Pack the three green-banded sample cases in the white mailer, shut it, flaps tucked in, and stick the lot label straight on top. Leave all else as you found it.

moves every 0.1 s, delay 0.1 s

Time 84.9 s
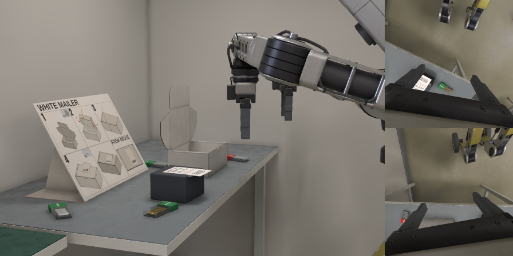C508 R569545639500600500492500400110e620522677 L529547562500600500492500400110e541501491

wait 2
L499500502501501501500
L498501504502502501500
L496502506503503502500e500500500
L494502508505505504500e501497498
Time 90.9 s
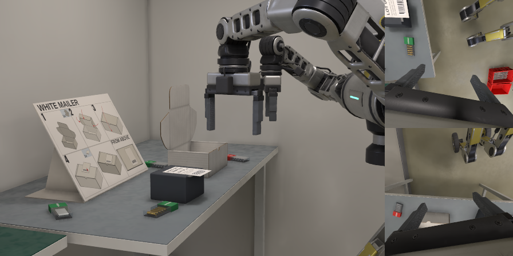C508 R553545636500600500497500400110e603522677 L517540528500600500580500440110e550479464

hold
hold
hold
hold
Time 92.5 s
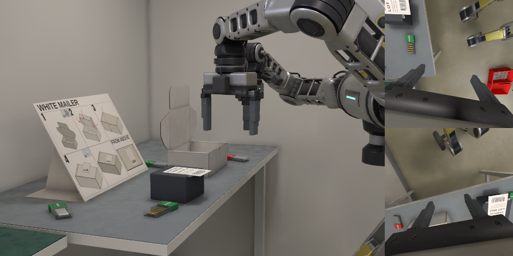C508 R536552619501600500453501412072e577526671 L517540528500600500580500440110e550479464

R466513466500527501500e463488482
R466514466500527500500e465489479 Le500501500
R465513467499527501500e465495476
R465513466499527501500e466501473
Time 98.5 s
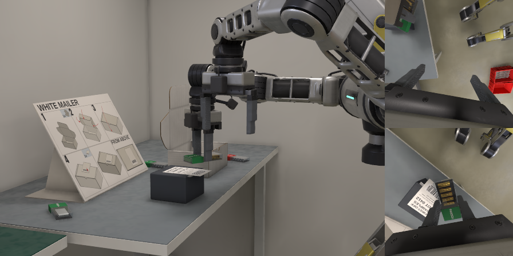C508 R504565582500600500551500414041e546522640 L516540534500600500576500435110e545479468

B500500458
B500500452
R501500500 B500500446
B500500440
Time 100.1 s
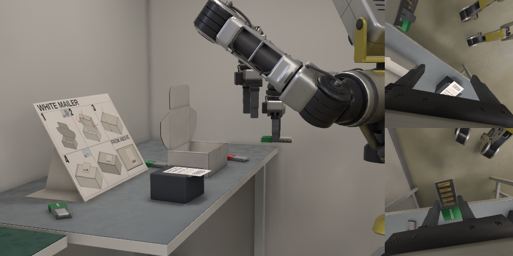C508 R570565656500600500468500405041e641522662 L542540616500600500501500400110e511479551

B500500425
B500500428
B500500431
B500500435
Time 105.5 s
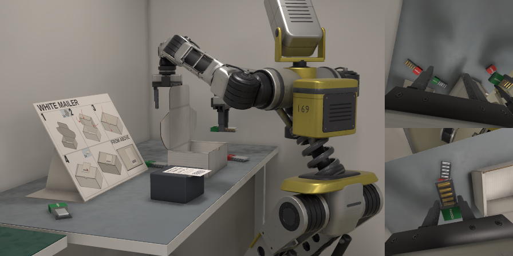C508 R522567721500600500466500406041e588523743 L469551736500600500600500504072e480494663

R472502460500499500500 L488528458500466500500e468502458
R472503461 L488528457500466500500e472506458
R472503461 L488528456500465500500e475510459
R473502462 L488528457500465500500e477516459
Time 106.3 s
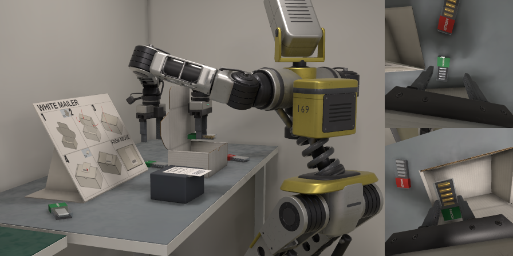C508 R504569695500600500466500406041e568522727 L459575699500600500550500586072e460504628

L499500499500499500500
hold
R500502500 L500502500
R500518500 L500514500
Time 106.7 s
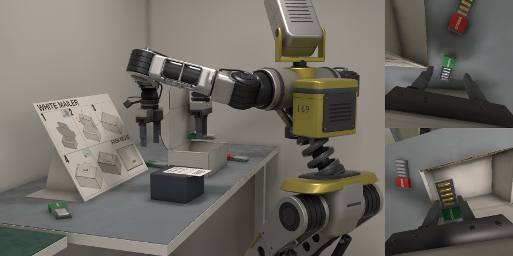C508 R504569695500600500466500406041e568522727 L458576698500600501548500588072e460504628

R500536500 L500529499500502500500
R500546500 L500537499
R500545500 L500537499
R500534500 L500527500
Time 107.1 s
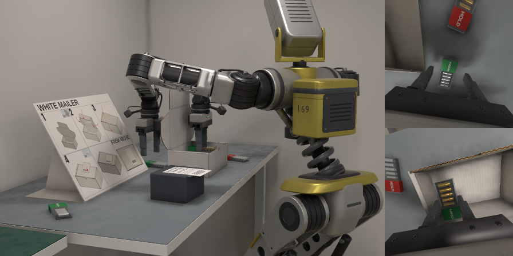C508 R504585695500600500466500406041e569531727 L458588698500600500549500587072e459510630

R500521500 L500515500500500500460
R500510500 L500506500500500500460
R500505500500500500510 L500499500500500500460
R500502500500500500507 L500479500500500500490
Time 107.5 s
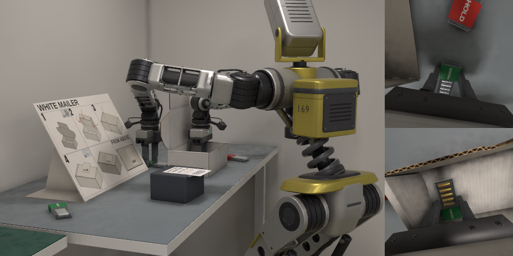C508 R504593695500600500466500406041e569534726 L458594698500600500549500587041e459511631

R500498500 L500457500500501500490
R501479500 L500448500500504500490
R500458500 L500452500500507500500
R500449500 L501462500500515500500
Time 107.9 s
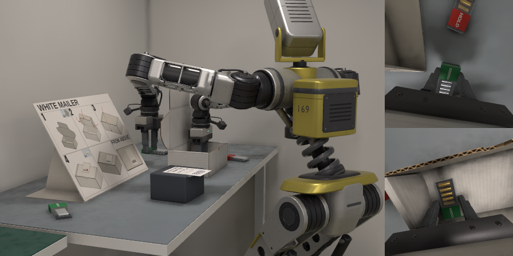C508 R504587695500600500466500406048e569530727 L458576698500600500553500585041e460505627

R503449501 L501473500500524500500
R515458510 L500481499499531500500
R528469519 L500485499499536500500
R537478525 L501487500500538500500
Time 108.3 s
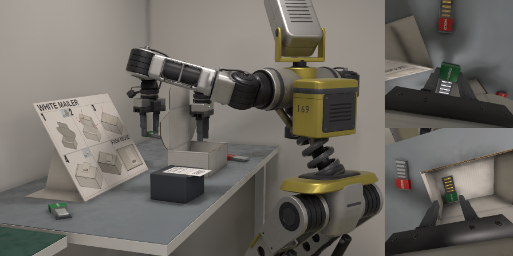C508 R509567698500600500466500406048e574520733 L458565698500600500581500558041e460503626

R541483527 L501489499500539500500
R542485528e542487527 L501489499500539500500e501497499
R543486528e544487523 L501489499500538500500e501496499
R543486528e545491520 L501489499500538500500e500498499
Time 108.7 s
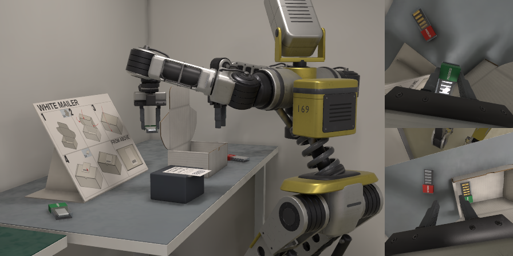C508 R526559710499600500466500406048e592516745 L459560698500600500600500503041e460502625

R543486528e547485516 L500490499500539500500e500499500
R542485528e548484512 L500490500500539500500
R542485528e548491509 L501489499500539500500
R542486528 L501489499500539500500
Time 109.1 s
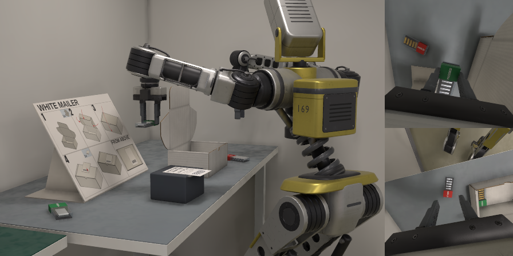C508 R545553723499600500466500406048e613511751 L459555697500600500585500447041e461501625

R542486528 L501489499499539500500
R542485528 L501489500499539500500
R542485529e548491495 L501489499500539500500
R542485528e546491492 L500489499500538500500
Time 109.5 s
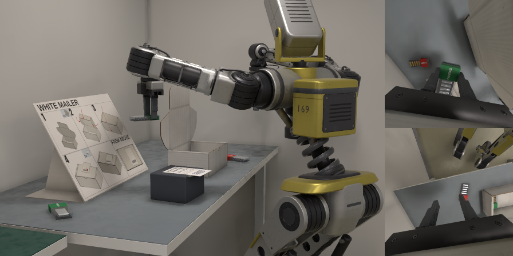C508 R563546735500600500466500406048e634509751 L460551697500600500541500409041e461501625

R541485527e540498491 L500489499500538500500
R534486527e531501492 L501489500500539500500
R523487524e519499494 L501489499500539500500
R495494510 L501489499500539500500
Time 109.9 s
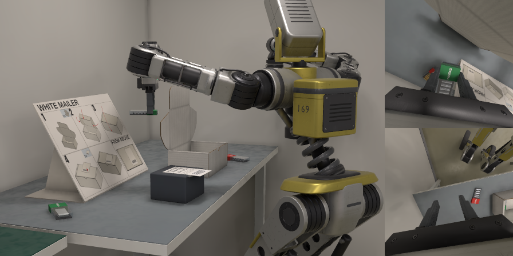C508 R579540748500600500466500406048e648509748 L460546697500600500483500401041e461501625

R468502495 L500490499500539500500
R469505492 L500490499500539500500
L500490499500537500500e501497501
L501493500500524501500e501497501
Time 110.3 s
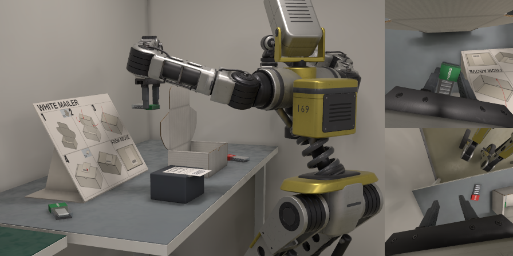C508 R570540747501600500466500406048e639507750 L460541696500600500431501428041e461501625

R500500500 Le501498500
hold
L500500500500500500500
hold
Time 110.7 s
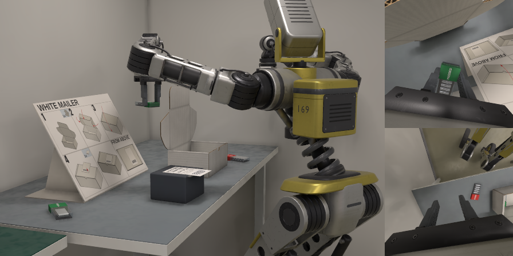C508 R570540747500600500466500406048e639508750 L460540696500600500422500438041e461500625

B500500506
B500500518
L500500499 B501500533
R499500499 B502500546
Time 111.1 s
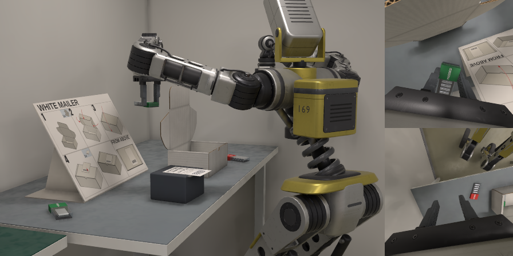C508 R566540746500600500470500405048e633508753 L458540692499600500424500435041e462500619

L499500499 B502500556
R499500500 B502500564
B503500570
R500500500500499500500 B503500573
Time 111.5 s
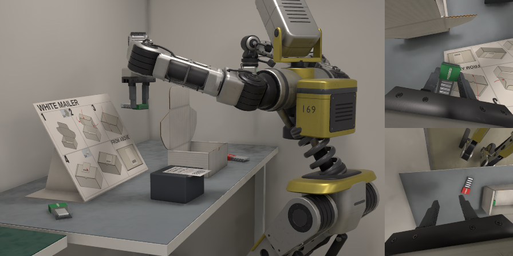C508 R546540742500600500487500401048e609508760 L450540668499600500437500423041e467500596

R500500500 L500500499 B503500573
B502501569
L500499500 B502501563
B502500555
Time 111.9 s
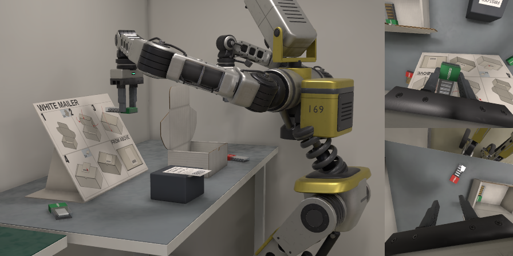C508 R524540732500600500510500400048e582508763 L446540639499600500455500411041e478500573

B502500544
L500500501 B501500531
L500500501 B501500517
R501500501500501500500 L500500502
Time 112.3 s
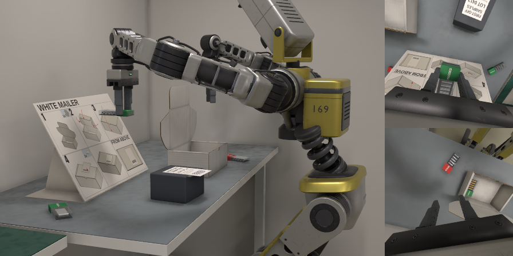C508 R512540724500600500522500402048e568508763 L446540623500600500466500406041e484500563

hold
hold
hold
hold
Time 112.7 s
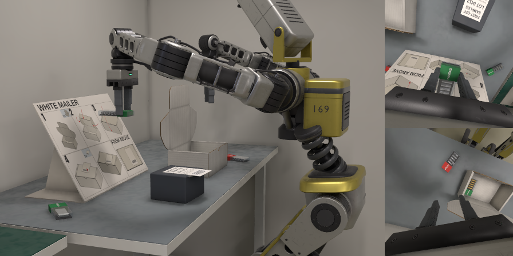C508 R512540724500600500521500402048e569508763 L446540623500600500466500406041e484500563

hold
L521504503
L541509506
L549510507
L548511507
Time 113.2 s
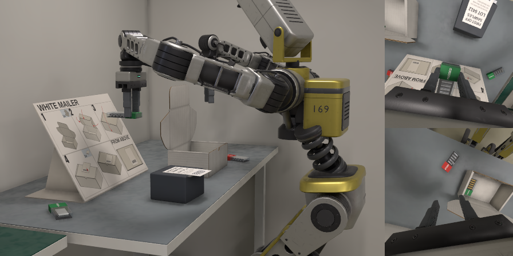C508 R512540724500600500521500402048e569508763 L457543625499600500466499406041e486501559

L548511507
L549510507e504497495
L549510507e503494498
L549511507
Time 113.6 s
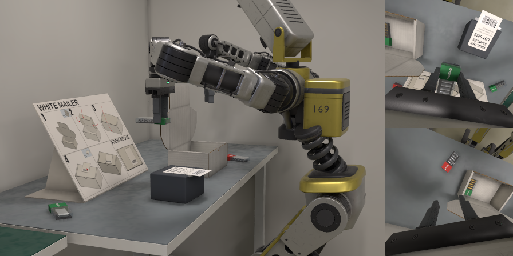C508 R512540724500600500521500402048e569508763 L478547628499600500466499406041e487501557

L549511507
L548511509
L544514515
L537517523e489488535
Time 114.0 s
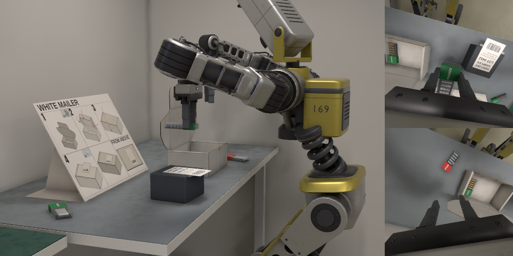C508 R512540724500600500521500402048e569508763 L499552632499600500466499406041e485498563

L520518533e487491543
L504519541e486498547
L494520545501500499500e488503547
L490520546
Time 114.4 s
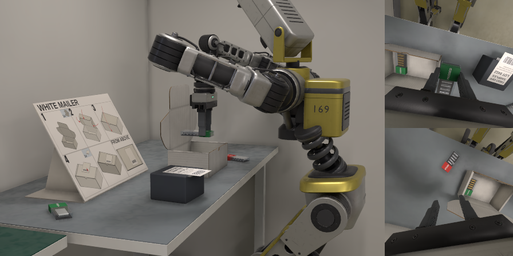C508 R512540724500600500521500402048e569507763 L505561647500600499466499406041e479496583

L488519546
L489518543
L493511527
L497504510
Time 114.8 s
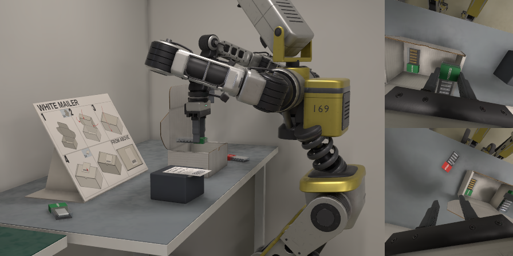C508 R512540724500600500521500402048e569508763 L501568665500600499466500406041e477500599

hold
hold
L498520501
L496540501
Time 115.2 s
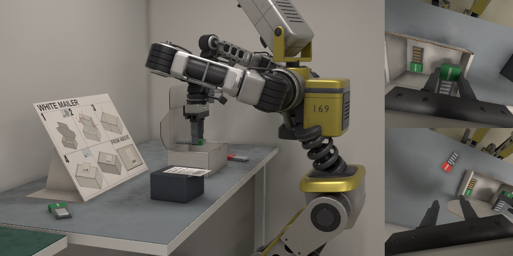C508 R512540724500600500521500402048e569507763 L500570666500600501466500406041e477502599

L497548501e496522510
L499544501e497519509
L500532500
L500519500
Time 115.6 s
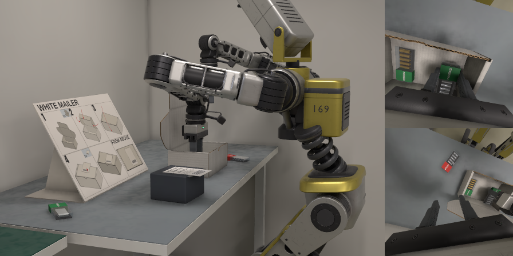C508 R512540724500600500521500402048e569508763 L500589666500600500466500406041e475511603

L500510500
L500505500500500500510
L500502500500500500507
hold
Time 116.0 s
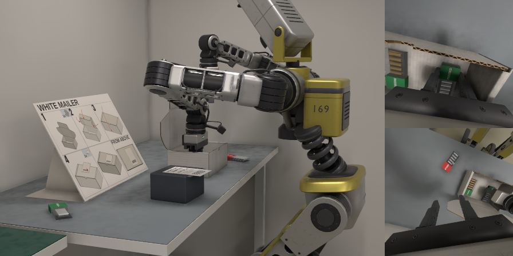C508 R512540724500600500521500402048e569508763 L499593666500600500466500406051e475512604

hold
L500496500
L500477500
L500456499
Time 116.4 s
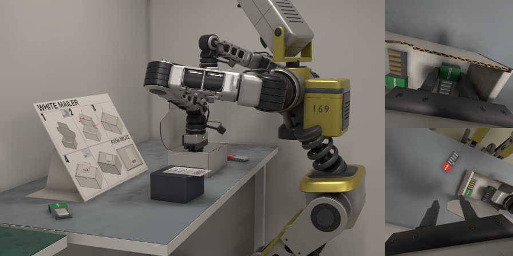C508 R512540724500600500521500402048e569508763 L500592666500600500466500406048e475510603

L500447498
L499450494500497500524
L495465478500489500500e505480472
L490482460499481500500e504487455
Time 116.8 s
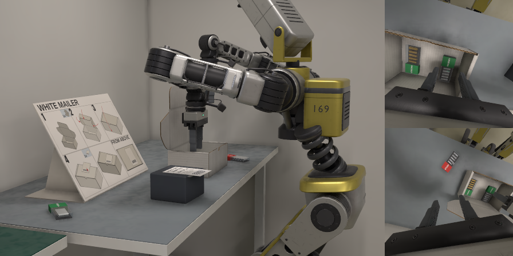C508 R512540724500600500521500402048e569508763 L499570664500600501470501405070e477500594

L487493450499476499500e506496447
L486499449500474499500
L481502451500474500500
L474502453499473500500
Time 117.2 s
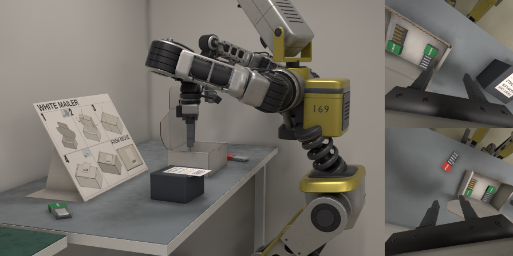C508 R512540724500600500521500402048e569508763 L494567643500600501506501400072e481501569

L468503457499473500500
L465504461500474500500
L462505462499475500500e518512466
L462504462499475500500e518509471
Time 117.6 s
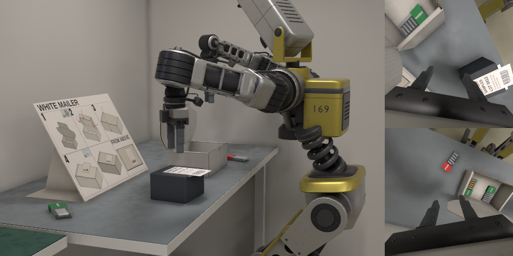C508 R512540724500600500521500402048e569508763 L480569624500600501544501410072e489507551

L462503462499474500500
L462504462499474500500
L462505462500475501500
L462504462500475501500
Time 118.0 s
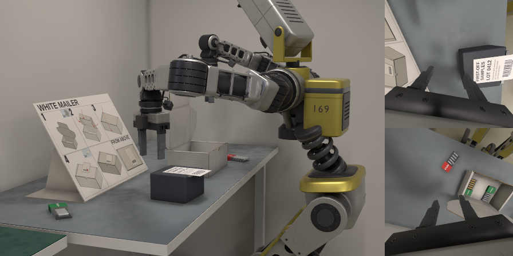C508 R512540724500600500521500402048e569508763 L463571607501600501575500434072e496512542

L462504462499474500500
L462504463499474500500
L462504463500475501500
L462504462500475501500e498499502
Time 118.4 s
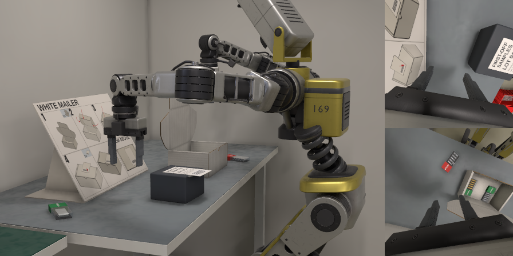C508 R512540724500600500521500402048e569508763 L447572590501600500595499468072e498515539

L461504462499475500500e495496506
L461503463499475501500e491498509
L462504464499474501500e489498512
L462503464500475501500e484498517
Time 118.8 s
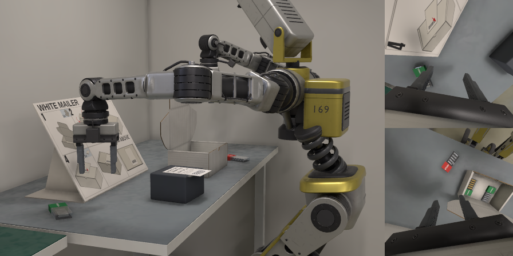C508 R512540724500600500521500402048e569507763 L430574573501600500600499507072e494514543

L464503466500477501500e482498521
L467503468500478500500e480502526
L476502478499484501500
L489501492
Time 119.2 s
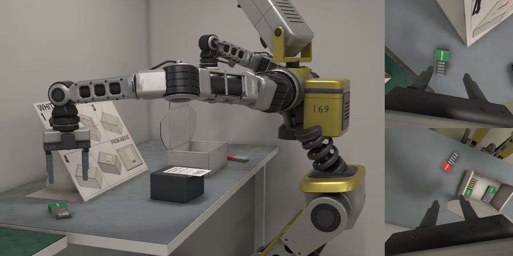C508 R512540724500600500521500402048e569508763 L416576558501600501591499541072e487514552

hold
hold
L499500501500500500500
hold
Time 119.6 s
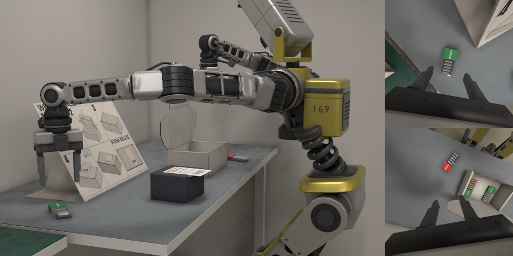C508 R512540724500600500521500402048e569508763 L415576557500600500590500543072e486514553

L499504501
L499518501
L498531501
L498537501
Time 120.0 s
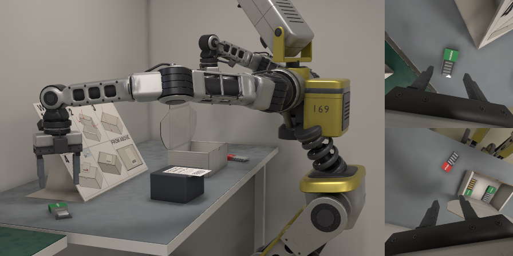C508 R512540724500600500521500402048e569508763 L414581557500600500590500543072e485517554

L499535501
L499525500
L499513500
L500505500
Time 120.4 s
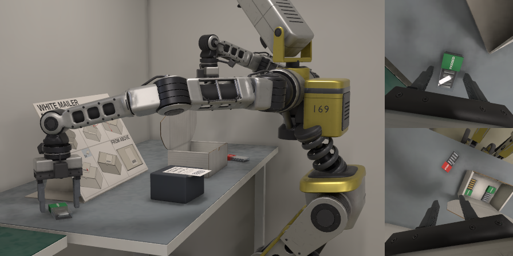C508 R512540724500600500521500402048e569508763 L413594557500600500590500543072e484522557

hold
hold
L500500500500500500460
L500500500500500500460
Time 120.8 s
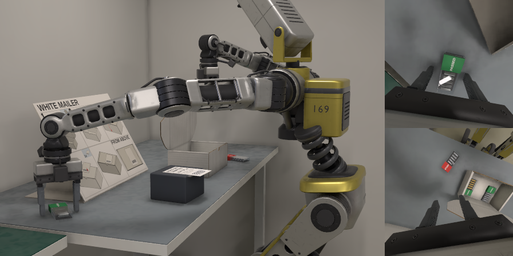C508 R512540724500600500521500402048e569508763 L414594557500600500590500543072e484523556

L500500500500500500460
L500500500500500500460
L500496500
L500481500
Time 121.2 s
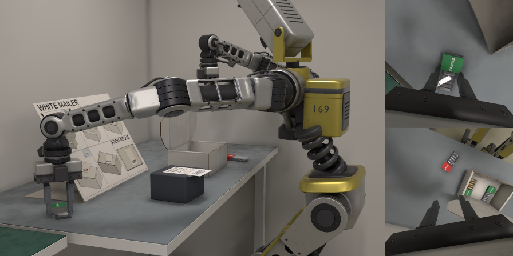C508 R512540724500600500521500402048e569508763 L414594557500600500590500543041e484522556

L500467500
L500461500
L500460500
L500460500
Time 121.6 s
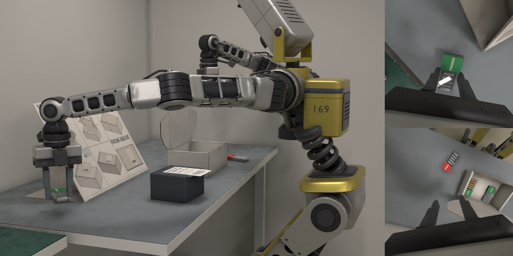C508 R512540724500600500521500402048e569508763 L413580557500600500590500543041e485516554

L501465500
L500480500
L500494500
hold
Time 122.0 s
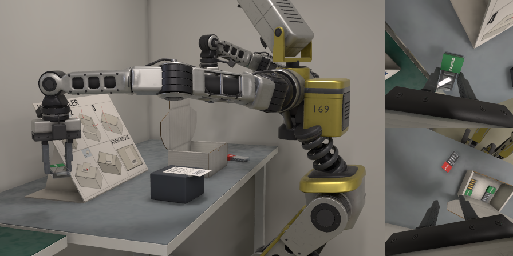C508 R512540724500600500521500402048e569508763 L414568557500600500590500543041e486513554

hold
B498500500
B490500503
B475500508
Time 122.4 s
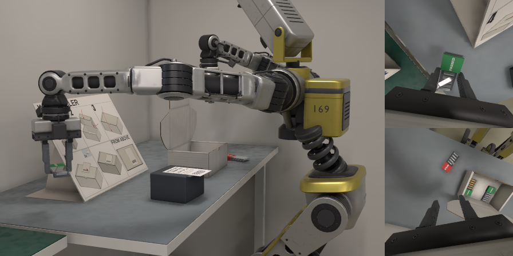C508 R513540724500600500522500402048e570508762 L415569556500600500590500543041e487513553

B460500512
L501498499 B450499515
B447499516
B450499515
